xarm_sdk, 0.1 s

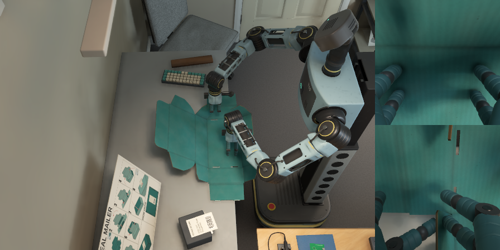R 473 -168 860, -1 0 -100, -1 100 0, 65, tips 19 -70 129, 19 11 131, -19 13 130, -19 -5 124. L 399 18 816, 0 0 -100, 0 100 0, 87, tips 19 52 132, 19 -51 131, -19 -52 131, -19 52 131. Base. Camera 530 951 2409, 4 -55 -83, -100 -1 -5
right.set_servo_cartesian([473.1, -168.1, 860.4, 179.8, -0.8, -179.6])
right.set_gripper_position(496)
right.move_thumb(18.6, -70.1, 129.5)
right.move_index(18.6, 11.3, 131.4)
right.move_middle(-18.6, 13.1, 130.4)
right.move_ring(-18.6, -4.7, 124.1)
left.set_servo_cartesian([399.4, 18.3, 816.3, 179.9, -0.2, 179.8])
left.set_gripper_position(663)
left.move_thumb(18.6, 52.0, 131.7)
left.move_index(18.6, -51.4, 131.3)
left.move_middle(-18.6, -51.8, 131.2)
left.move_ring(-18.6, 51.6, 131.3)
base.move(0.0, 0.0, 0.0)

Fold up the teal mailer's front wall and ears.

right.set_servo_cartesian([453.7, -149.4, 851.6, 179.7, -2.7, -179.6])
right.set_gripper_position(497)
right.move_thumb(18.6, -70.0, 129.6)
right.move_index(18.6, 11.5, 131.3)
right.move_middle(-18.6, 3.9, 127.3)
right.move_ring(-18.6, 3.4, 119.4)
left.set_servo_cartesian([399.7, 21.9, 802.4, 180.0, 0.1, 179.6])
left.set_gripper_position(694)
left.move_thumb(18.5, 54.3, 132.0)
left.move_index(18.6, -52.8, 131.2)
left.move_middle(-18.6, -49.6, 132.0)
left.move_ring(-18.6, 49.6, 131.7)
